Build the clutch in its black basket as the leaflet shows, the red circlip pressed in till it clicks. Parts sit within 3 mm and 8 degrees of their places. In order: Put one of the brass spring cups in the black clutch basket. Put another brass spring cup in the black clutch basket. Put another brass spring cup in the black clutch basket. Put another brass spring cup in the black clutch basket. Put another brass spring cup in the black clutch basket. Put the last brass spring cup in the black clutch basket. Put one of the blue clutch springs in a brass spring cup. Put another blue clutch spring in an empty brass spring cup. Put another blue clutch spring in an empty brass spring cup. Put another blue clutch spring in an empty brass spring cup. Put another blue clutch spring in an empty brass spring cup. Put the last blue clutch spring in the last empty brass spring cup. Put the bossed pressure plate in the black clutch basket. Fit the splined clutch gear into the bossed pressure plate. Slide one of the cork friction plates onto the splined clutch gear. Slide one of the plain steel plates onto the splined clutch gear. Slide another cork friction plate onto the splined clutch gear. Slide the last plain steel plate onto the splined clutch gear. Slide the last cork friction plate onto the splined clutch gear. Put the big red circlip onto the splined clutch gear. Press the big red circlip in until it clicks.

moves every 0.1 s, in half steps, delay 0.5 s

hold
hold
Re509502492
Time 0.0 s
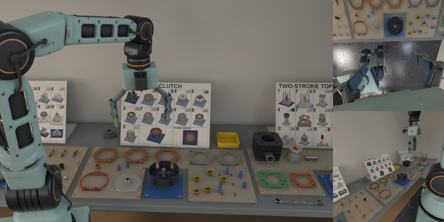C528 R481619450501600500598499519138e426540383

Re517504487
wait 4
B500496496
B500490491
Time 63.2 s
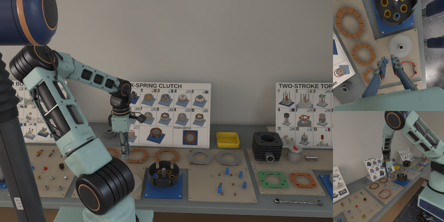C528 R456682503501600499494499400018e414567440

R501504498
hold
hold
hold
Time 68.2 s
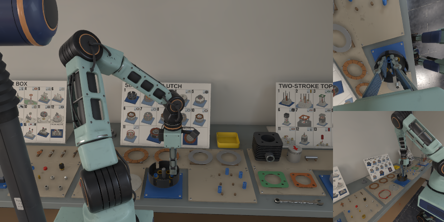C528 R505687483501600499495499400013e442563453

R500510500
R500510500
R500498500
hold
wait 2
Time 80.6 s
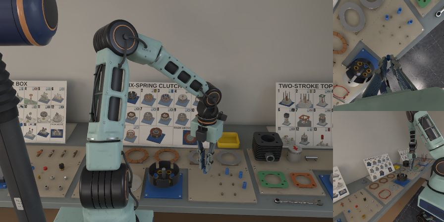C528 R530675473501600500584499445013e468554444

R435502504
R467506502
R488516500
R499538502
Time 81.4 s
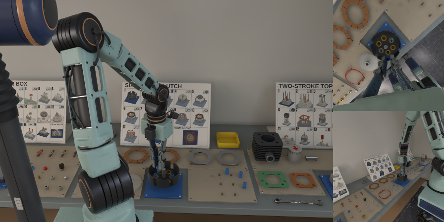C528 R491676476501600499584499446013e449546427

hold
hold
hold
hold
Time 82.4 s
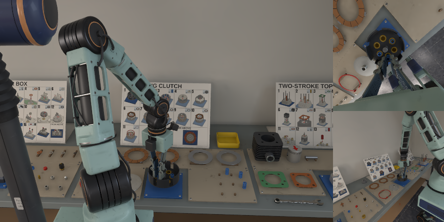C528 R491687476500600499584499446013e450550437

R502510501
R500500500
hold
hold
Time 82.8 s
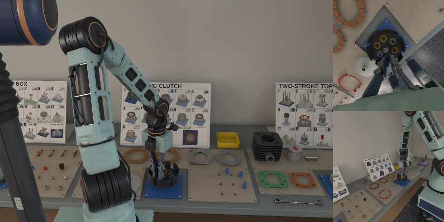C528 R491688476500600499584499446013e450551438

hold
hold
hold
R500496500
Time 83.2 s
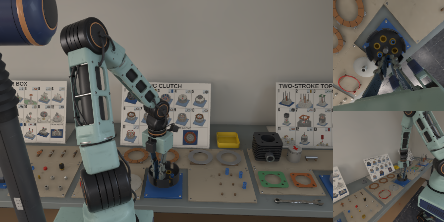C528 R491688477500600499584499446013e450551438

R500494500
hold
hold
hold
hold
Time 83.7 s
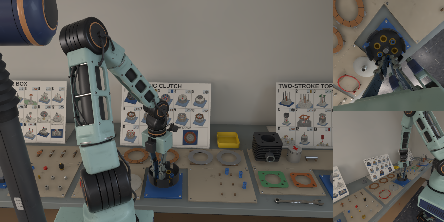C528 R491689477501600499584499446013e450551438

hold
R500500500501500498500
R499500497505500496500
R499500497507500495500
R499500497507500495500
R501502498505500496500
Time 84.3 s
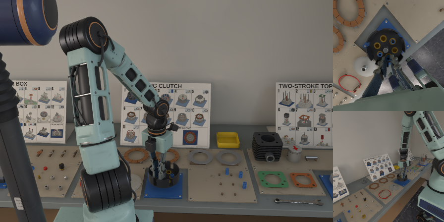C528 R491688477500600499584499446013e450551438

R500500500502500497500
R500502500
R500506500
R500510500
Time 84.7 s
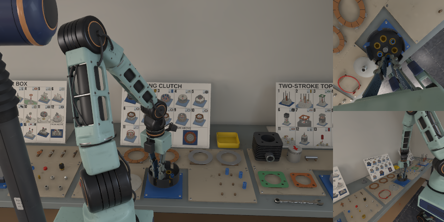C528 R491688476503600503584499446013e449550436

R500500500
hold
hold
hold
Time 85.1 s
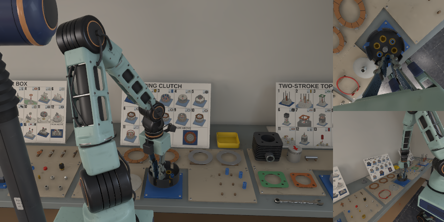C528 R491688476505600504584498446013e449549435

hold
hold
R500496500
R500494500
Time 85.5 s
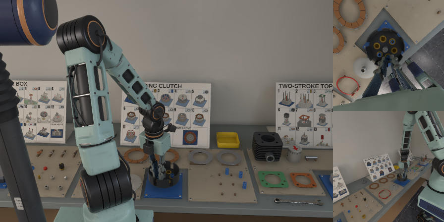C528 R491688476505600504584498446013e449549435

hold
hold
hold
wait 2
R499500502
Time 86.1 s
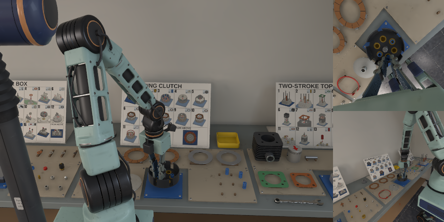C528 R491688476505600505584498446013e449549434

R499502502
R499504502
R499508502
R499510502
R500510500
R501508498
R501508498
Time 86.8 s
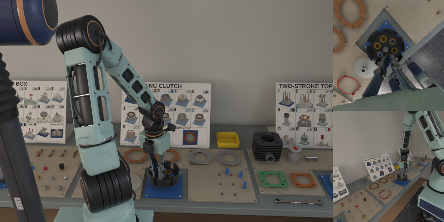C528 R491688476505600504584498446013e449549435

R500510500
R500510500
R500508500
hold
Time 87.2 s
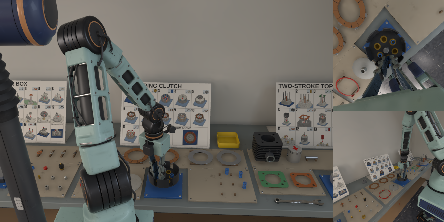C528 R490690476505600504584498446013e449550436

hold
hold
R500500500500500500510
R500500500500500500505
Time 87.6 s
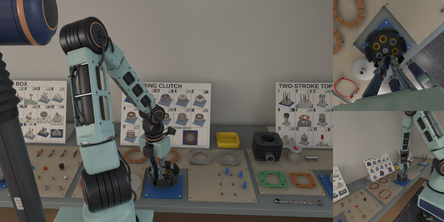C528 R491692476505600504584498446013e450551438

hold
hold
hold
hold
R500490500
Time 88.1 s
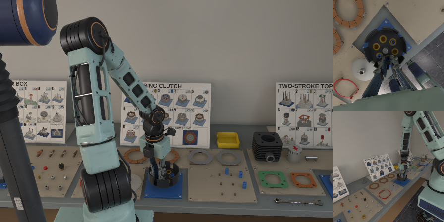C528 R491692476505600504584498446015e450551438

R500476500
R500456500
R500444500
R502456501
R505480503
R523494509
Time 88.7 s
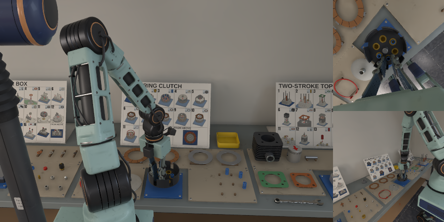C528 R491691476505600504584498446018e450550436

R544498516
R573500526499500502500
R598500534498500503500e532530569
R614500538
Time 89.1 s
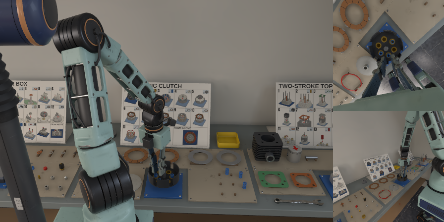C528 R491682476505600505584498446018e449546428

R615500541497500501500
R616500539497500501500
R618500540
R618500540500500500500
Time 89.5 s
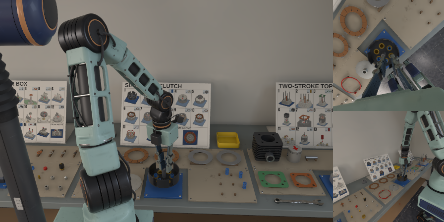C528 R503681480504600504584499446018e454550438

R614502538499500502500e572558551
R610508538e573562545
R597518533500500500500e571560534
R568540523e556554528
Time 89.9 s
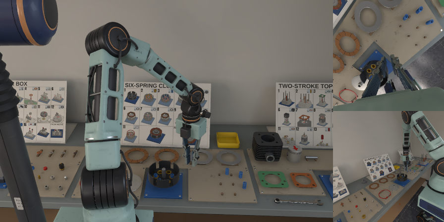C528 R528681489502600501584499446018e468560453

R538556515e536544521
R517550507e520530514
R503530502503500499500e507514508
R498514499e501504503
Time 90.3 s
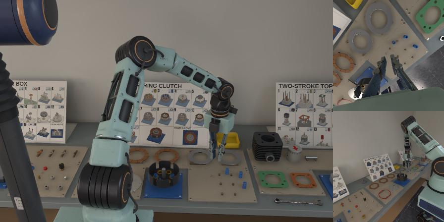C528 R553682497500600499584499445018e484574463

hold
hold
hold
hold
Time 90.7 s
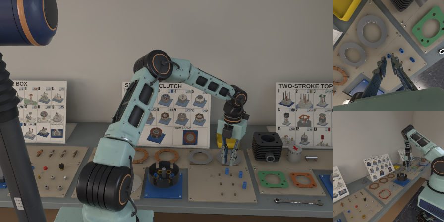C528 R561691499500600499584499445018e490581466

R500510500500500500506
R502520501
R502524501
R499520502
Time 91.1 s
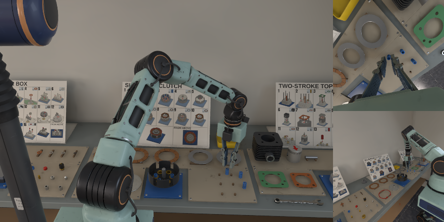C528 R560693499500600500584500445018e490581466

R500512500
hold
R500500500
hold
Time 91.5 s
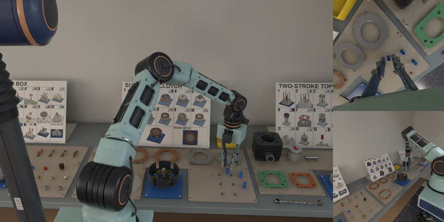C528 R561696499500600500584500445024e490582467

hold
hold
R500500500500500500483
hold
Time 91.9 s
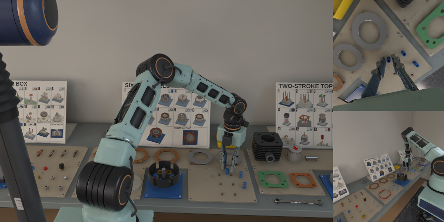C528 R561698499500600500584500445024e491584467

hold
hold
hold
hold
hold
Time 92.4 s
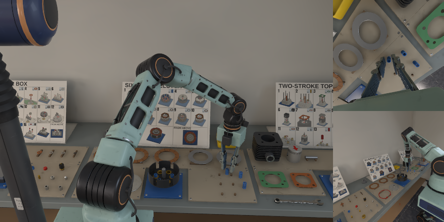C528 R561698499500600500584500445023e491584467

hold
R500492500
R498478499
R488450497
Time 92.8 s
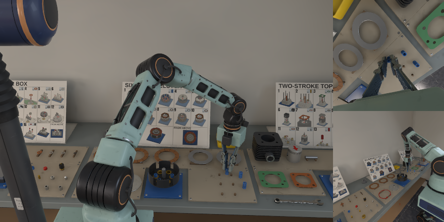C528 R561698499500600500584500445012e491584467

R472428496
R442416492
R413424487
R392450484e414438464
R381476482
R376492483
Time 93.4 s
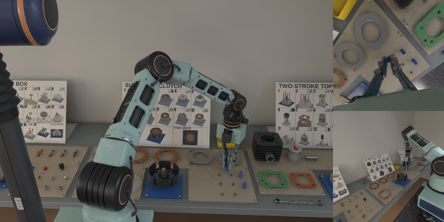C528 R560693499500600500584500445012e489580466

R375498481
R379500481
R387500483e441474459
R409500486
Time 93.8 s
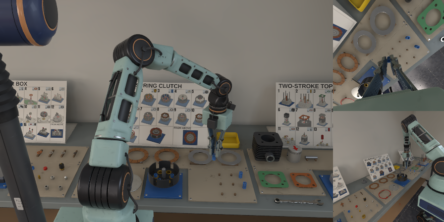C528 R543677497501600501584500445012e474566458

R436502491
R466506494
R487512499
R497532501499500502500
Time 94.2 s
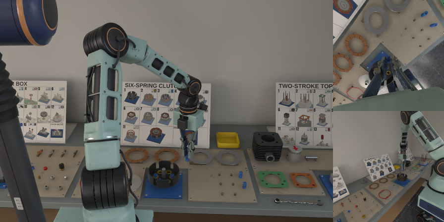C528 R516676493501600501584500446012e459556448

R502550501
R502548501
R500530500
R500514500
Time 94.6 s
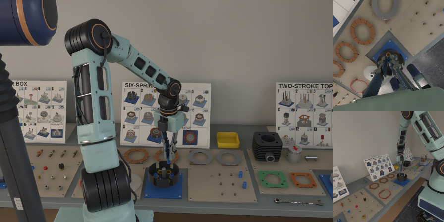C528 R501677491501600500584500446012e451553443

hold
hold
hold
hold
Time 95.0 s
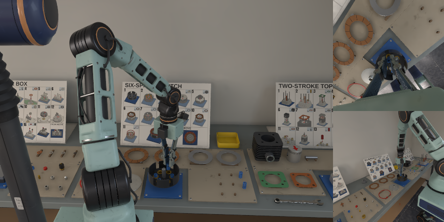C528 R501685492500600499584500446012e452556448

hold
R500502500
R500504500
R500508500
R500510500
R502510501
R500510500
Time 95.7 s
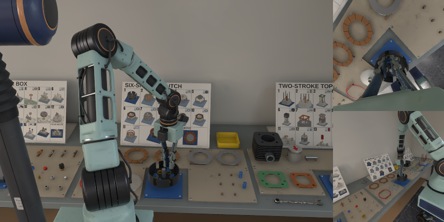C528 R501687491500600500584500446012e453557449

R500510500
R500510500
R500510500
R500508500
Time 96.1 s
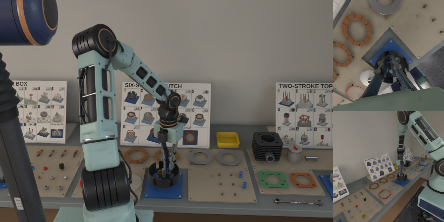C528 R501688492500600500584500446012e453558450

hold
hold
hold
R500500500500500500510
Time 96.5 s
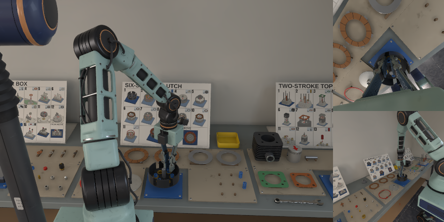C528 R501691492500600500584500446012e454559451

R500500500500500500506
hold
hold
hold
hold
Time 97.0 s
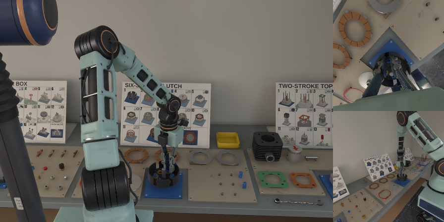C528 R501692492500600500584500446012e454559452

R500490500
R500478500
R500458500
R500446500
R500458500
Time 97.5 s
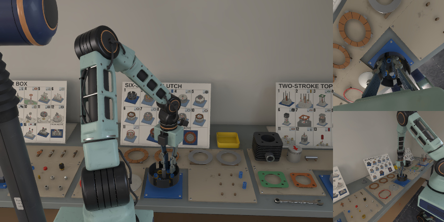C528 R501692492500600500584500446018e454559452

R504480500500498500500
R524494502500490500500
R547498502500480500500e522508517
R578500501498468499500
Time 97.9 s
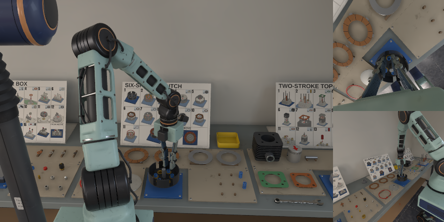C528 R501685492500600500584500446018e453557449

R603500502500458500500
R617500501500452500500
R624500502500450500500
R623500504500448500500
